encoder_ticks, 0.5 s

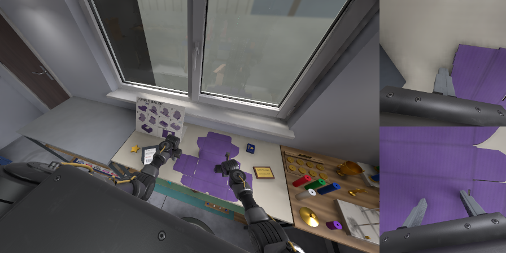R joints 18 -5 -30 60 -4 -60 14, 533 -42 17, 30 12 -95, 36 -93 0, 75. L joints 16 3 2 65 -7 -85 4, 491 298 17, -6 3 -100, 0 -100 -3, 0. Torso joints 930. Base. Camera 120 29 864, 62 24 -74, 36 -93 0
2258,1992,1705,2729,2000,1368,2202,75,2230,2085,2069,2792,1969,1084,2098,0,930,0,0,2048

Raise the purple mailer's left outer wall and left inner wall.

2264,1989,1706,2694,2000,1388,2201,75,2239,2080,2045,2766,1981,1102,2110,0,929,0,0,2048
